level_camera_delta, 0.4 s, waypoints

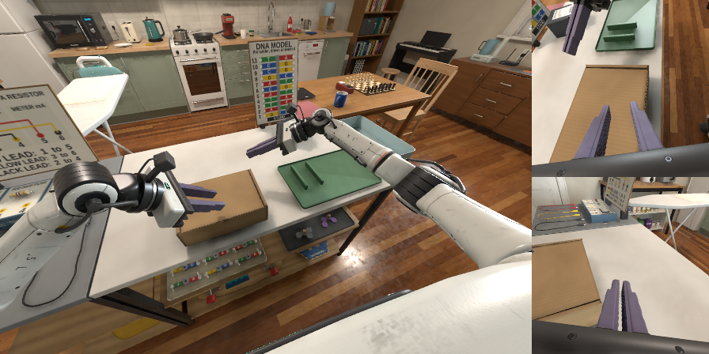R -54 393 503, -87 50 5, 9 7 99, 6. L -137 387 290, 46 75 48, 61 13 -78, 35. Base. Head -17 46. Camera 520, 0 72 70, 100 0 0

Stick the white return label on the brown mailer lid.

R544468534475552539520 L429489519493471490466 B500500500 E500499
